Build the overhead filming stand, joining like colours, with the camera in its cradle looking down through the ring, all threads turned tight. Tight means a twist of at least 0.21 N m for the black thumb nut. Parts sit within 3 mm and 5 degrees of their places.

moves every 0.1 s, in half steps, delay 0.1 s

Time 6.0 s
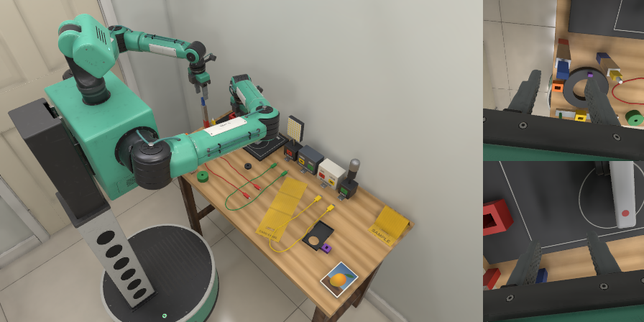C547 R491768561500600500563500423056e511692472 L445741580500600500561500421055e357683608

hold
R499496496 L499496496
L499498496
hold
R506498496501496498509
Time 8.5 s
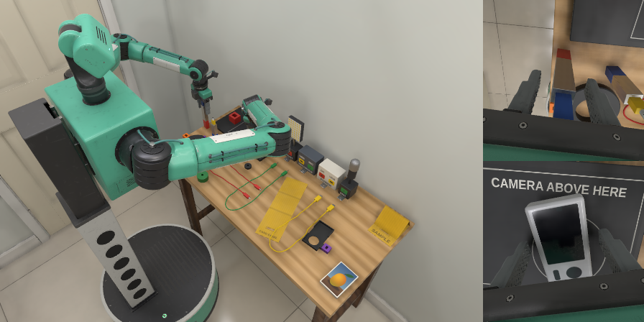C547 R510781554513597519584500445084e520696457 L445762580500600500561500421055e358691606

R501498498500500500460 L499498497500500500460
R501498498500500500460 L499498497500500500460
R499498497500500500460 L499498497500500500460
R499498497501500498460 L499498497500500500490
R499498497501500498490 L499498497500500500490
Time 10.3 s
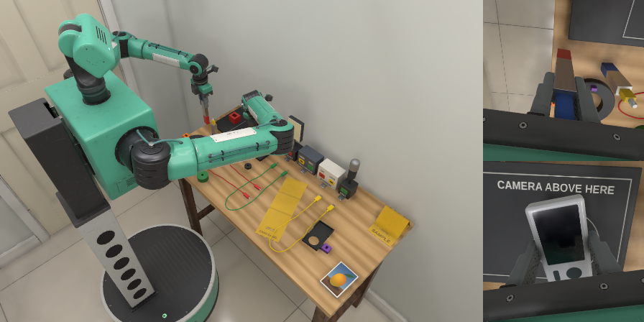C547 R510772551514597518581499441057e522691453 L447753581500600500561500421024e359688607

R515420407496540505500 L609466516500492500500e604486485
R513420405496542505500 L615478518500492500500e606494477
R513422407496542505500 L604484519501494498500e597496474
R513420405496544505500 L572504513
R517424402496544505500e514458420 L537526505503498499500e530508488
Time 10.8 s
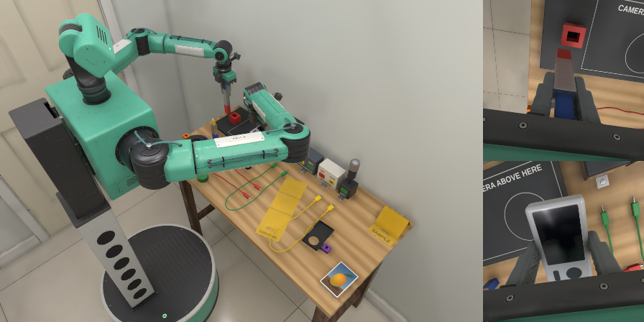C547 R514751527515598511553501415057e531678433 L475744586499600499566500425024e384684603

R524430398496544505500e511462412 L512524502e521516490
R531440396498544506500e505472406 Le508512495
R540450395500544506500 L498500499
R546460398500544506500
R553466396500544506500
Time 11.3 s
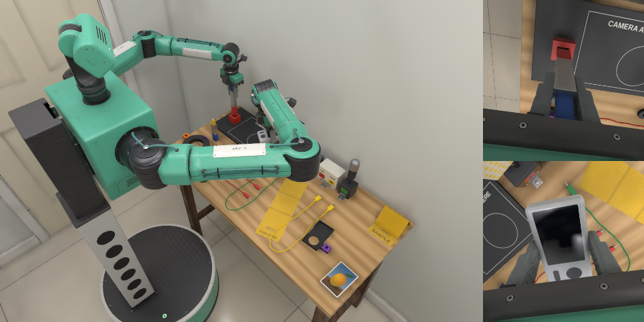C547 R522734500513599503514501401057e533670407 L480748587500600500567500426024e388686601

R555470395500542506500
R552472398501540504500
R552470398501542504500e473492411
R554470398501544504500
R553470400502542505500
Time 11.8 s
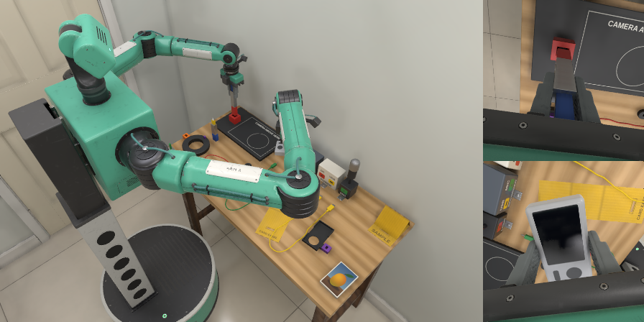C547 R537726471508600500474502403057e527668378 L480748586500600500567501426024e388686601

R554470398502542505500
R552470400501542504500
R551470401501540504500
R549472407501538504500
R538478425501532504500
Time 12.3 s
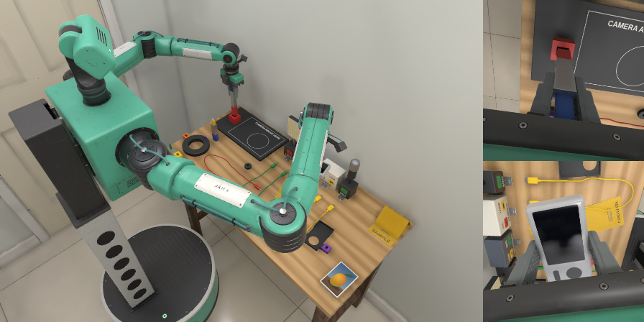C547 R552719444503600500438501421057e517670357 L480748586500600501567501426024e388687601

R525482449499522502500e484492479
R511488474500512500500e496492494
hold
hold
hold
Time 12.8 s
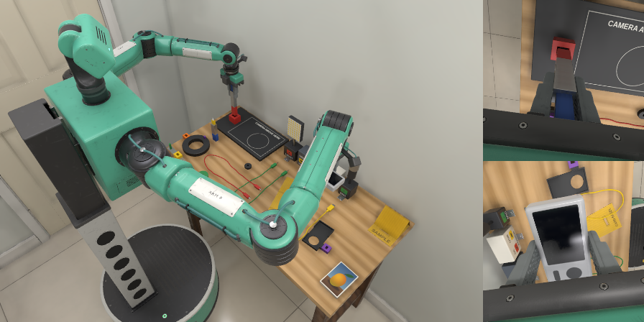C547 R559715432500600500425500434057e512670351 L480748586500600501567501426024e388686601

hold
hold
R495496502 L496496501
L495496502
R495496502
hold
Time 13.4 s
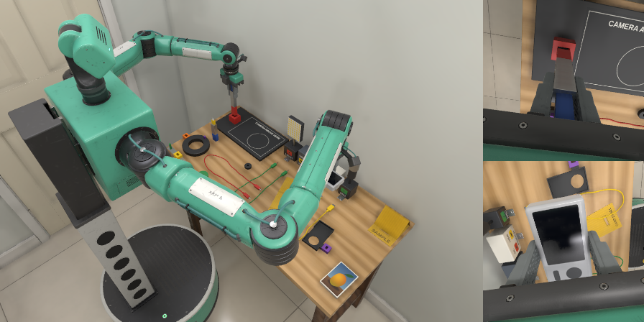C547 R559715432500600500425500434057e512670351 L480748587500600501567501426024e388686601

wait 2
L496500499
L496504501499498497500
L497508501
L497510501
L498510499
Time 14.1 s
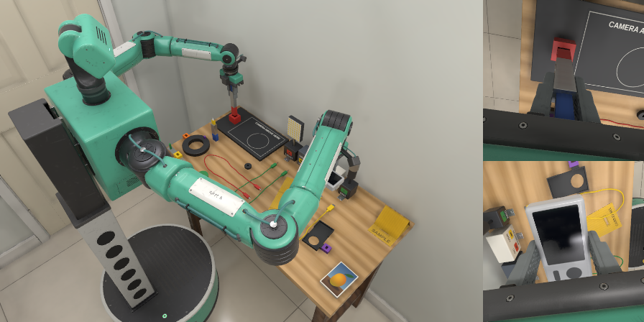C547 R559715432500600500425500434057e513670351 L480749587501600500568500426024e387687601

L497508501
L496508501
L496508499
L498512499
L497510501
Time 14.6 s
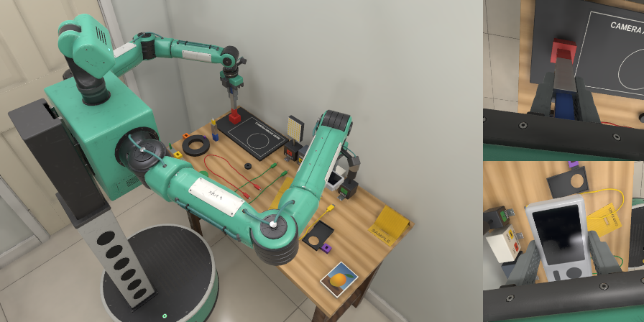C547 R559715432500600500425500434057e513670351 L480752587501600500567500426024e388688601

L498508499
L498508499
L498508499
L497508501
L498508499
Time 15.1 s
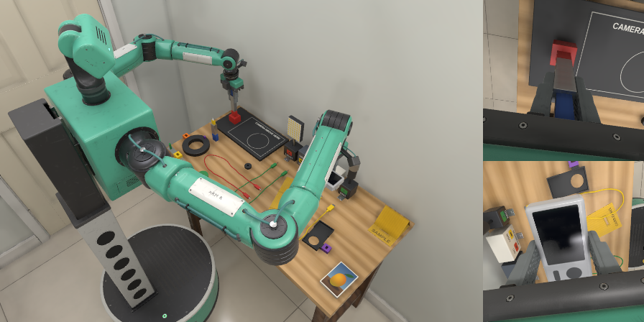C547 R559715432500600500425500434057e513670351 L480755587500600500567500426024e388690600

L498508499
L498508499
L498508499
L498508499
L498508499
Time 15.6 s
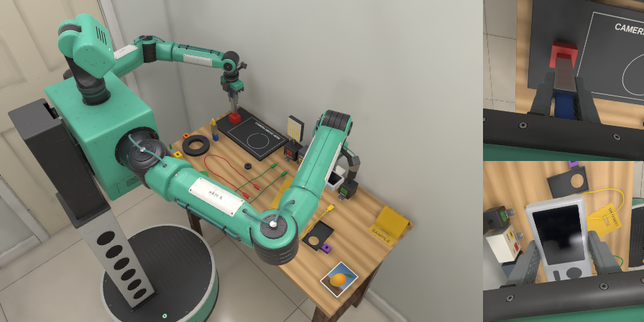C547 R559715432500600500425500434057e513670351 L480758587500600500567500426024e388691600

L497508501
hold
hold
L498498499
hold
hold
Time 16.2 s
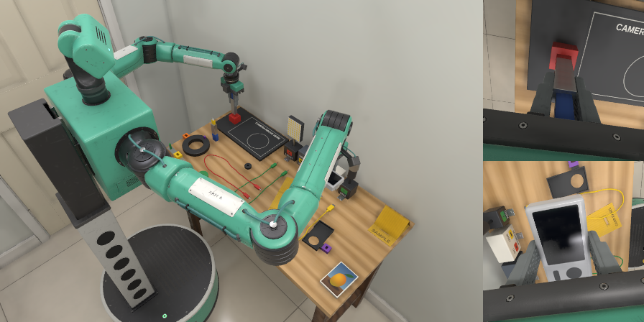C547 R559715432500600500425500434057e513670351 L480759587500600500567500426024e388692600

hold
L497498501500500500527
hold
hold
hold
L496492499
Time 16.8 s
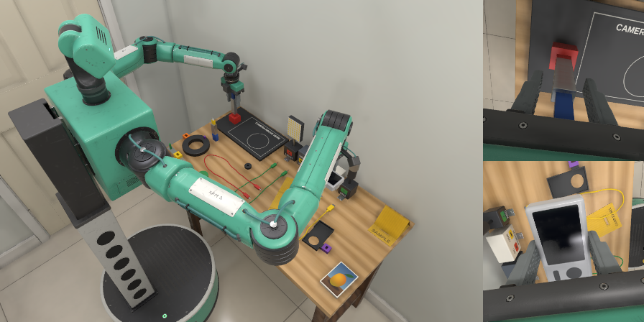C547 R559715432500600500425500434057e513670351 L480759587500600500567500426051e388692600

L496472499
L496444499
L493414495
L487408489
L477438477498498499500e491470507
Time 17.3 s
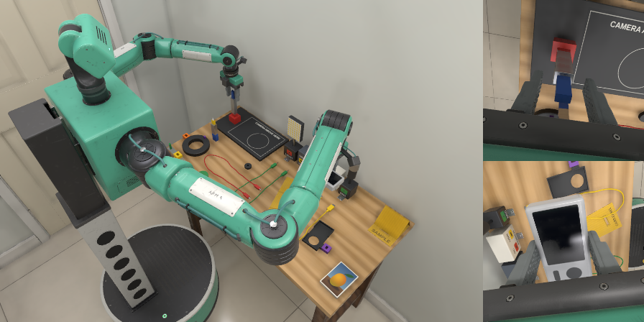C547 R559715432500600500425500434057e513670351 L480748586500600500567500426051e387687601

L470474466
L471494468500498500500
L472506466
L461520450500498500500
L446532433500496500504
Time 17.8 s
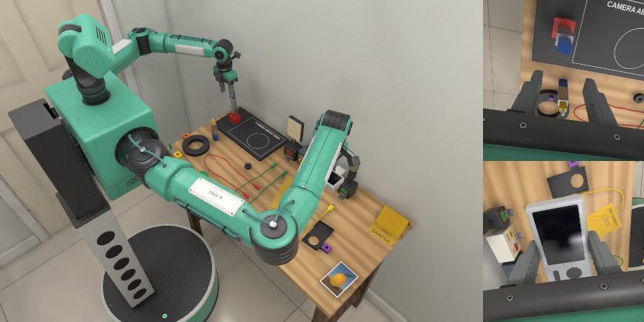C547 R559715432500600500425500434057e513670351 L473740578501600500569500427051e383684603

L436542424500496500500
L438546424498496499500e480524501
L450538439498496499500
L468524461
L483512481
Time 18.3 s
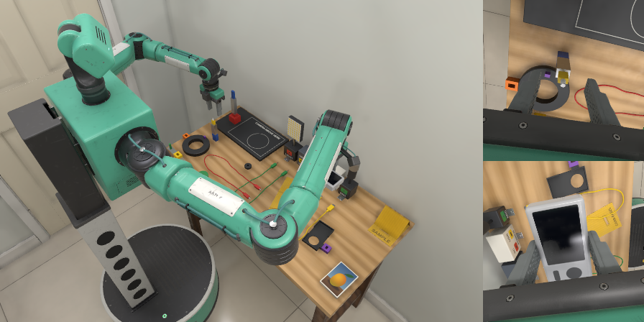C547 R559715432500600500425500434057e513670351 L459750560501600500571499430055e377690604

L495502496
hold
hold
L496518499499498502500
L498542499
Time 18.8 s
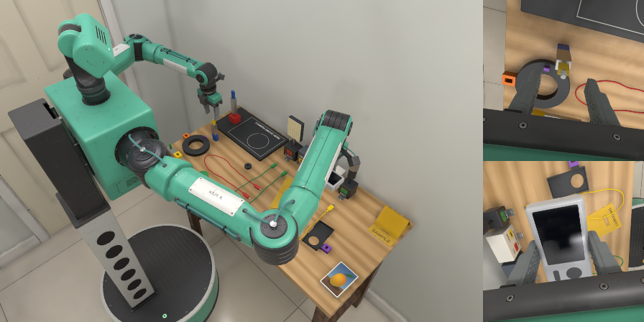C547 R559715432500600500425500434057e513670351 L457753557501600500572499430055e376691604

L497566501499498502500
L497578501
L498568499
L497548501e504518495
L496524501
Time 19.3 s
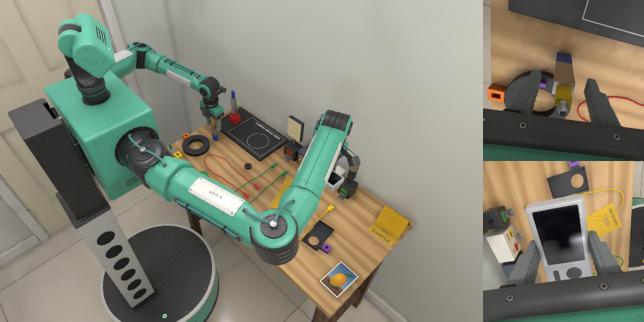C547 R559715433500600500425500434057e513670351 L457770557499600499572500431055e377700601

hold
L498498499
L498498499500500500460
L497498501500500500460
L497498501500500500460
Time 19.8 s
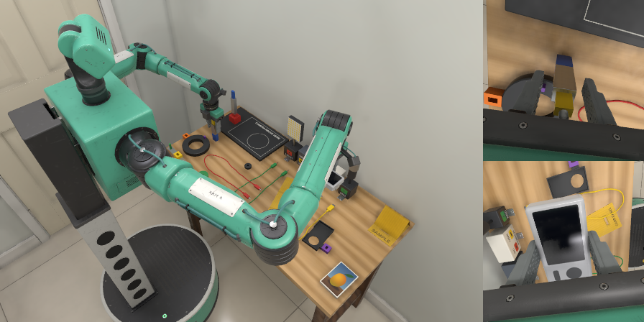C547 R559715432500600500425500434057e513670351 L457772557499600500572500431038e377700601

L498498499500500500473
hold
hold
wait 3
L497478501
L501452504
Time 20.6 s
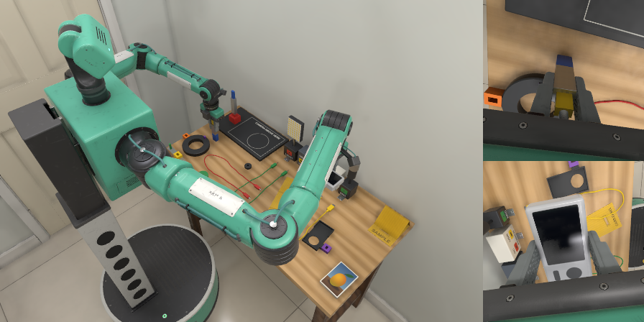C547 R559715432500600500425500434057e513670351 L457772557499600500572501431024e378700601

L509426516501502498500
L519410530
L526402539500504500500e512448507
L530400545e515444505
L532400546500504500500
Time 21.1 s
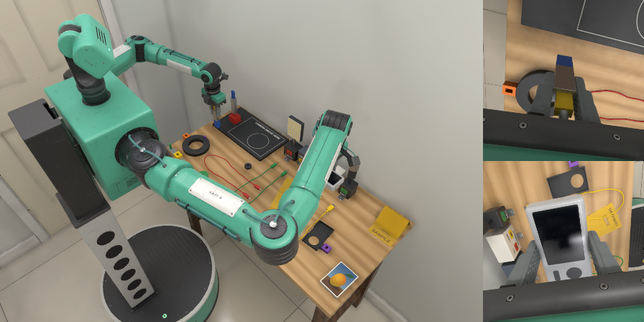C547 R559715432500600500425500434057e513670351 L461752563500600500571500430024e378691603

L532402546500504500500
L533406550500504500500
L537410556
L544424561501504498500
L545440563e536466490
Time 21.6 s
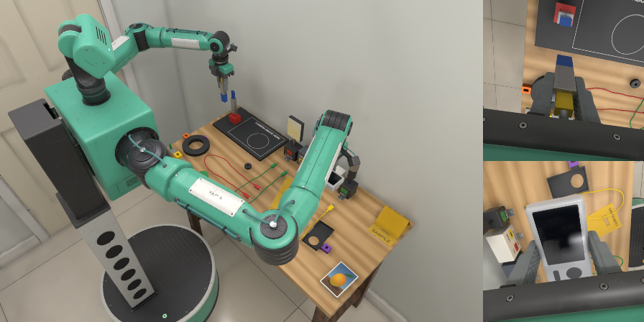C547 R559715432500600500425500434057e513670351 L472726577499600499569500427024e383678603

L532480548503502499500
L516514527
L503520510
hold
L496498499
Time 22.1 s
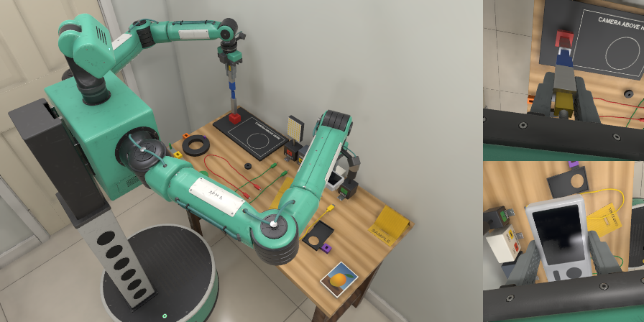C547 R559715433500600500425500434057e513670351 L480722587500600500567500426024e388675602

hold
hold
L498504499499500502500
L499508497
L499510497
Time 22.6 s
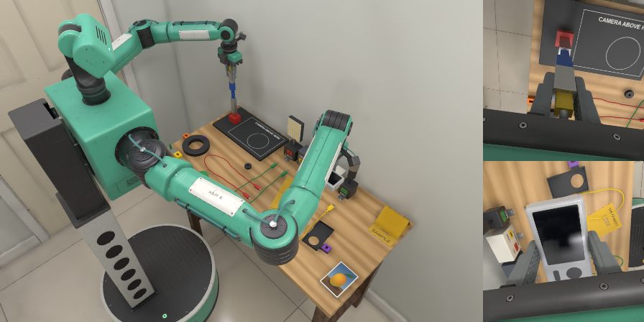C547 R559715432500600500425500434057e512670351 L480723587499600500567501426024e388675601

L498508499
L498508499
L497508501
L496510501
L496510501
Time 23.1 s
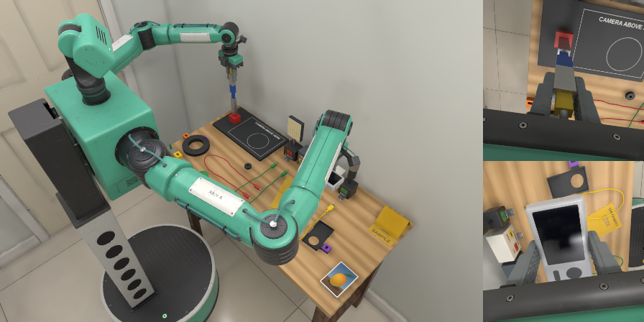C547 R559715432500600500425500434057e512670351 L480726587499600500567501426024e389677601

L496508501
L497508501
L498510499
L496510499
L496510499
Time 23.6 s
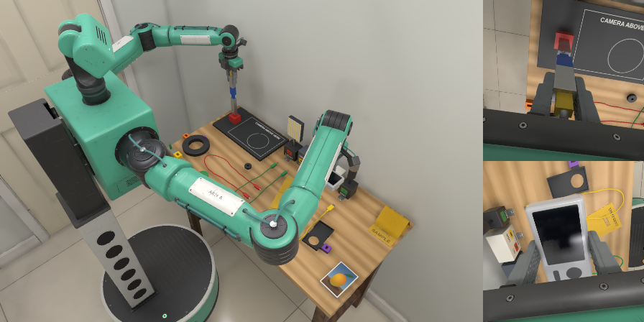C547 R559715432500600500425500434057e512670351 L480729587499600500567501426024e389678601

L496508501
L497508501
L498510499
L496510499
L496508501
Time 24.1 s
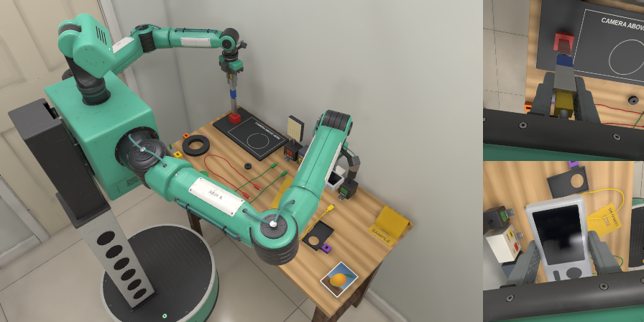C547 R559715432500600500425500434057e512670351 L480732587499600500567501426024e389680601

L496508501
L497508501
L498506499
hold
hold
